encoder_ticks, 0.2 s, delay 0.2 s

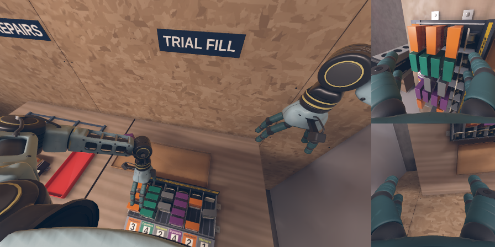R joints 100 50 -85 109 100 -99 -30, 441 -181 443, 0 0 -100, 0 100 0, 112, tips 19 -66 131, 19 66 131, -19 66 131, -19 -66 131. L joints 66 65 -108 118 -99 72 59, 248 246 146, -39 -3 -92, 92 8 -39, 112, tips 19 66 131, 19 -66 131, -19 -66 131, -19 65 131. Torso joints 937. Base. Head 17 49. Camera 128 24 785, 63 20 -75, 30 -95 0
3181,2614,1077,3288,3183,919,1710,112,19,-66,131,19,66,131,-19,66,131,-19,-66,131,2795,2786,815,3393,921,2865,2719,112,19,66,131,19,-66,131,-19,-66,131,-19,65,131,937,0,0,2048,2244,2602

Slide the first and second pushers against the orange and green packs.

3181,2614,1077,3288,3183,919,1710,112,19,-66,131,19,66,131,-19,66,131,-19,-66,131,2742,2743,799,3326,888,2809,2712,112,19,67,131,19,-66,131,-19,-66,131,-19,66,131,937,0,0,2048,2244,2602
